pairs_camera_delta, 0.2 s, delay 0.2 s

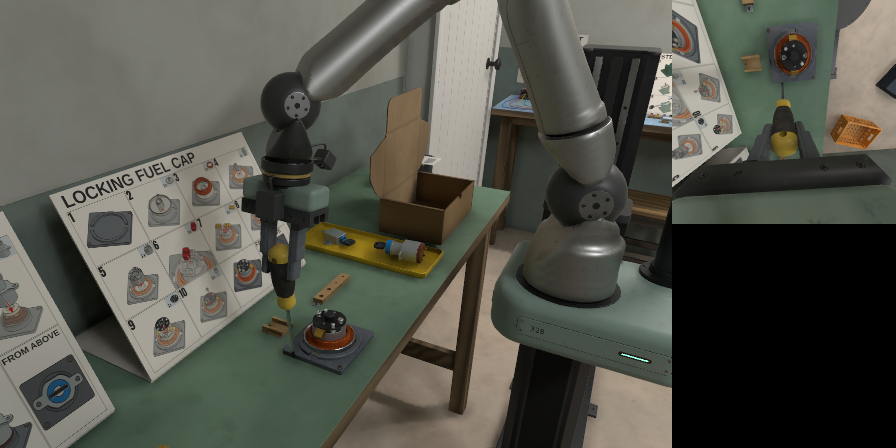R -76 60 734, -8 96 28, 87 21 -45, 32. Base. Camera 1327, 1 -91 -40

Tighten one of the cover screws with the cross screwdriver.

position x=+12 y=-10 z=+19 rotation rx=+8.1 ry=+2.0 rz=-4.4 grip=-32 | base forward=+0 left=+0 turn_left=+0.0
